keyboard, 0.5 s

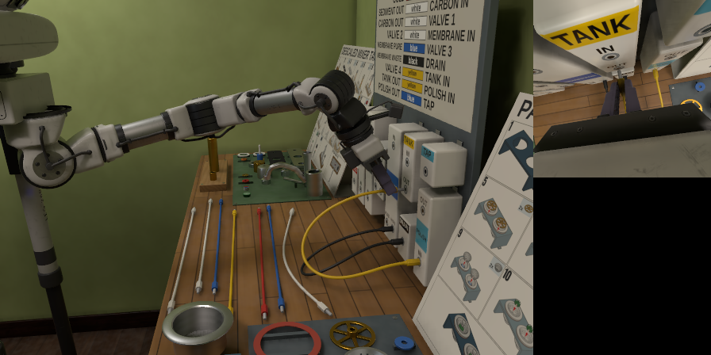R 230 307 846, 50 86 3, 7 0 -100, 11. Base. Camera 505, -1 31 95, 100 4 0

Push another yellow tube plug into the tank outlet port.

> d7 x11
